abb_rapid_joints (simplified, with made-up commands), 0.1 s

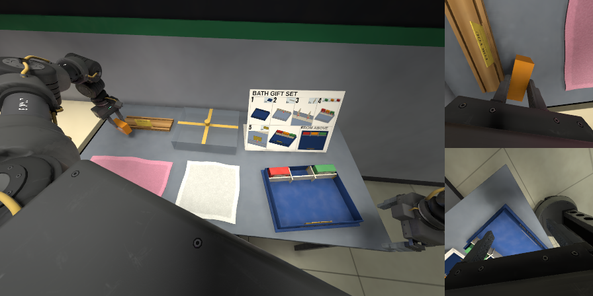R joints 105 58 -118 127 -73 -3 66, 400 -374 166, 0 0 -100, -100 0 0, 110. L joints 89 68 -119 46 -67 20 -23, 413 752 106, 1 0 -100, -100 7 0, 34. Torso joints 794. Base. Head 25 54. Camera 116 31 680, 53 25 -81, 42 -91 0
T_ROB_R: MoveAbsJ [104.7,58.4,-118.2,126.6,-72.7,-2.9,65.7], v10, fine, tool0;
T_ROB_R: g_MoveTo 110.0;
T_ROB_L: MoveAbsJ [88.9,68.3,-118.6,45.7,-67.1,19.8,-22.5], v10, fine, tool0;
T_ROB_L: g_MoveTo 33.8;
Set_torso [793.7];
Set_base [0.0,0.0,0.0];
Set_head [25.0,54.2];

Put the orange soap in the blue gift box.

T_ROB_R: MoveAbsJ [104.7,58.4,-118.2,126.6,-72.7,-2.9,65.8], v10, fine, tool0;
T_ROB_L: MoveAbsJ [94.3,71.3,-117.5,49.9,-72.2,15.8,-21.3], v300, fine, tool0;
T_ROB_L: g_MoveTo 30.8;
